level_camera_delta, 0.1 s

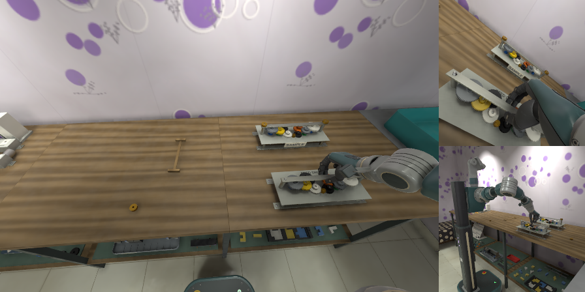R 363 486 297, -4 100 0, -6 0 100, 14, tips 15 32 124, 24 61 126, 6 61 126, -10 43 56, -22 42 51. Base. Camera 589, 0 74 67, 100 0 0

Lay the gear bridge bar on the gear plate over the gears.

R499500501500500500486t500510497i500495499m500496498r500500500l500500500 B500500500
